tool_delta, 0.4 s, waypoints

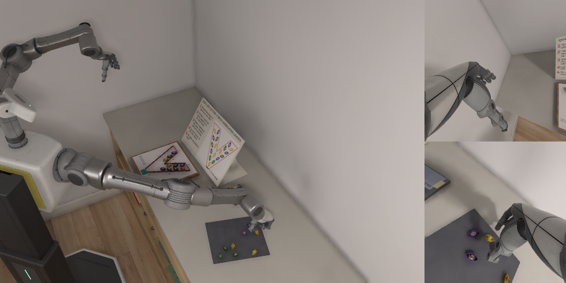R 233 1509 1036, -19 98 -10, 87 21 45, 19, tips 16 26 122, 17 76 124, 7 47 80, -10 43 71. L -490 1054 1631, 0 100 0, -29 0 -96, 104, tips 9 10 133, 25 -112 135, 6 -113 135, -11 -113 131. Base. Camera 1547, 1 68 73, 100 -1 0

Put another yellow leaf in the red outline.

R501503512499499498495t500505500i500495500m500500500r500500500 L500500500 B500500500
